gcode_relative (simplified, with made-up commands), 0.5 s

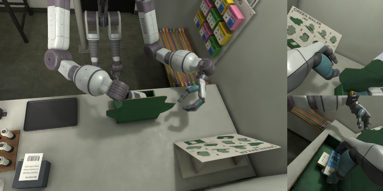R 690 123 69, 0 0 -100, 2 100 0, 104, tips 21 -4 153, 30 120 155, 6 121 155. L 762 358 189, 25 -85 -47, -96 -28 -1, 24, tips 21 -36 153, 30 -80 154, 6 -80 154. Base. Camera 1132 -73 1005, -46 23 -86, 19 97 16

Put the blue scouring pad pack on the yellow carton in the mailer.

T1 G91 G1 X0.0 Y0.0 Z0.0 A0.0 B0.0 C0.0 S111.0
T1 M100 (thumb) -0.1 -9.0 -1.3
T1 M100 (index) 0.3 8.0 -1.2
T1 M100 (middle) 0.0 5.6 -0.1
